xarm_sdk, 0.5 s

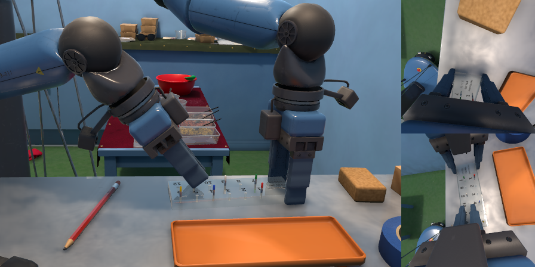R 548 -70 36, 44 43 -79, 69 -72 0, 13. L 655 19 15, 0 0 -100, 69 -72 0, 60. Camera 835 -508 276, -51 80 -32, 83 55 4
right.set_servo_cartesian([548.2, -69.6, 35.9, -179.9, -37.9, 43.7])
right.set_gripper_position(116)
left.set_servo_cartesian([655.3, 18.7, 15.3, 180.0, 0.2, 43.6])
left.set_gripper_position(541)

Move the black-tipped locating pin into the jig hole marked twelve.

right.set_servo_cartesian([549.8, -69.8, 35.6, -179.8, -37.9, 43.6])
right.set_gripper_position(0)
left.set_servo_cartesian([655.0, 18.9, 11.9, 179.9, 0.2, 43.7])
left.set_gripper_position(450)
